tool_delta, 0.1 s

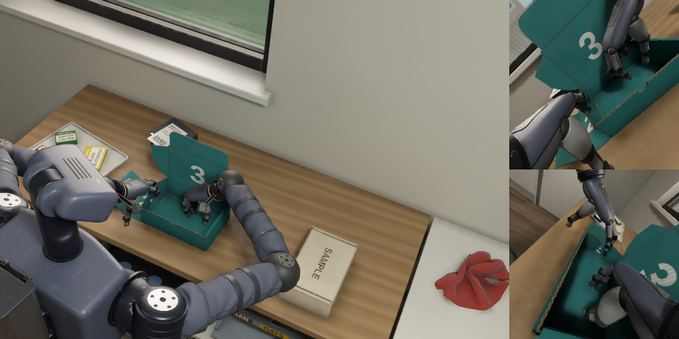R -62 1332 1144, 2 100 -2, -82 2 58, 37, tips 15 21 125, 24 74 126, 7 73 126, -10 40 66, -21 39 60. L -230 1330 1163, 7 99 12, -55 14 -82, 96, tips 15 21 118, 21 -114 119, 4 -115 121, -13 -115 117, -29 -112 97. Base. Camera 2160, 6 70 71, 100 -8 0

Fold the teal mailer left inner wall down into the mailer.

R500501531499499500501t500500500i500500500m500501500r500500500l500500499 L500500501500500500500t500500500m500500500r500501499l500500500
